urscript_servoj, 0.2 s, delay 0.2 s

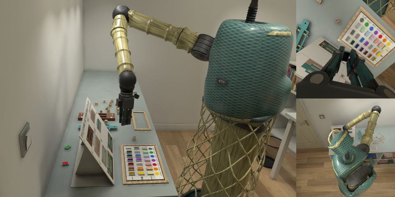R joints 122 58 31 128 -96 -58 78, 533 -326 199, -3 -4 -100, 25 97 -4, 18. Torso joints 831. Base. Camera 1267 559 799, -66 -65 -37, -73 68 9
servoj([2.1280, 1.0167, 0.5341, 2.2427, -1.6771, -1.0132, 1.3573])
rq_move(214)
set_torso([0.831])
set_base([0.000, 0.000, 0.0000])

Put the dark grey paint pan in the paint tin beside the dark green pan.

servoj([1.9263, 0.9781, 0.5280, 2.2216, -1.8806, -0.9114, 1.7343])
rq_move(254)
set_torso([0.832])
set_base([0.000, 0.000, -0.0005])
